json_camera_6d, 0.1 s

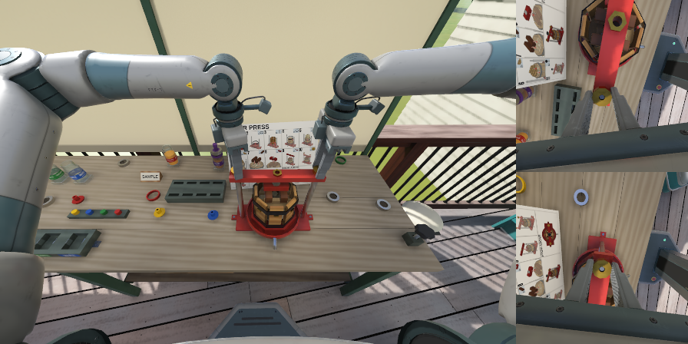R 185 -6 523, 0 69 72, -1 72 -69, 33. L -65 -5 523, 0 69 72, 33 68 -65, 35. Base. Head -1 46. Camera 664, 0 -69 -72
{"right": {"position": [0.185, -0.006, 0.523], "rotation": [1.000, 0.008, -0.009, -0.012, 0.723, -0.691], "gripper": 0.033}, "left": {"position": [-0.065, -0.005, 0.523], "rotation": [0.943, -0.244, 0.228, 0.334, 0.682, -0.651], "gripper": 0.035}, "base": [0.000, 0.000, 0.000], "head": [-0.019, 0.804]}

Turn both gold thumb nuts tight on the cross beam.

{"right": {"position": [0.185, -0.006, 0.523], "rotation": [0.822, 0.410, -0.394, -0.569, 0.594, -0.569], "gripper": 0.025}, "left": {"position": [-0.065, -0.004, 0.523], "rotation": [0.949, 0.224, -0.220, -0.314, 0.686, -0.656], "gripper": 0.025}, "base": [0.000, 0.000, 0.000], "head": [-0.020, 0.803]}
